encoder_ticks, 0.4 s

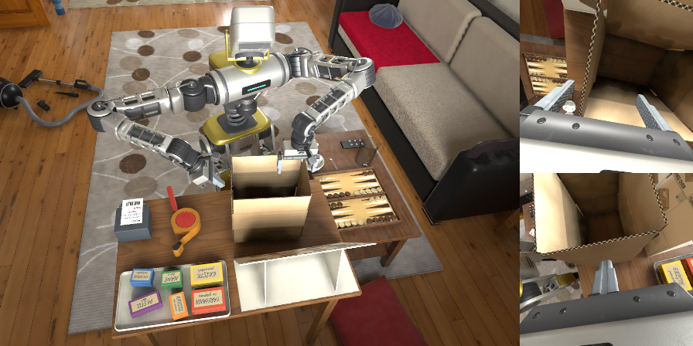R joints 81 98 -85 136 107 -56 -34, 316 -251 255, 24 52 -82, 91 -42 0, 0. L joints 112 14 -106 98 110 -78 54, 397 4 276, 0 0 -100, -42 -91 0, 110. Torso joints 443. Base. Camera 1025 -552 1215, -54 35 -76, 50 87 4
2974,3167,1084,3594,3267,1405,1665,0,3318,2212,845,3167,3295,1164,2664,110,443,0,0,2048

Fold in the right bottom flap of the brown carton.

2960,3047,1094,3599,3173,1427,1812,0,3318,2172,851,3155,3301,1168,2691,110,443,0,0,2048
